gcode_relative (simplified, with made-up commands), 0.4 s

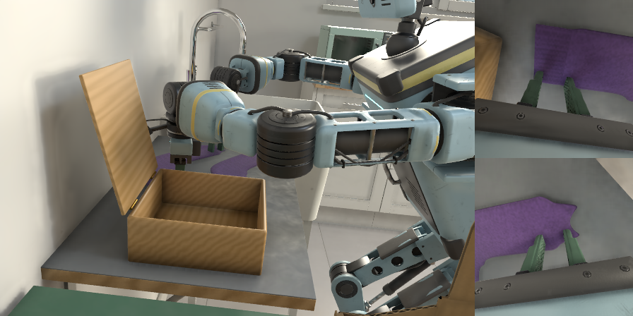R 567 -176 16, 6 6 -100, -62 -78 -9, 31. L 618 112 14, 1 0 -100, 22 -98 0, 35. Base. Camera 449 946 404, 4 -94 -35, -99 -8 9

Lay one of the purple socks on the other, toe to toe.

T1 G91 G1 X5.3 Y6.7 Z3.2 A0.2 B-0.1 C-0.4 S22.4
T2 G91 G1 X1.9 Y-9.9 Z2.7 A0.2 B-0.1 C0.0 S24.9
